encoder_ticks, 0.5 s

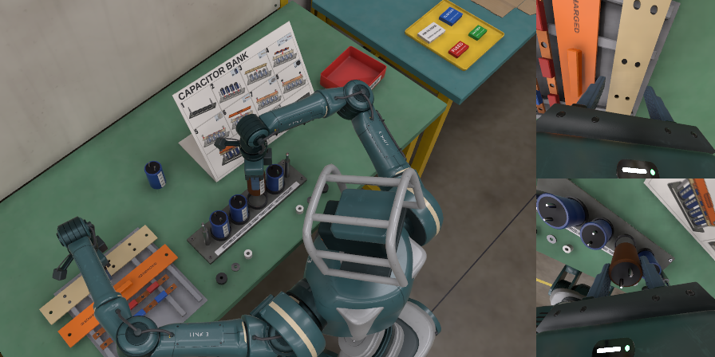R joints 112 18 -84 93 -68 102 -148, 403 -22 141, 0 -1 -100, 73 -68 0, 49. L joints 112 54 -111 68 -78 93 -77, 531 428 43, -1 1 -100, 100 1 -1, 68. Torso joints 244. Base. Camera -191 476 1394, 39 -35 -85, -69 -72 -1
3322,2250,1095,3110,1274,3203,361,49,3321,2664,787,2825,1163,3103,1168,68,244,0,0,2048

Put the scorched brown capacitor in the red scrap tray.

3428,2306,1081,3039,1355,3274,327,40,3374,2614,808,2777,1178,3183,1146,68,245,0,0,2048
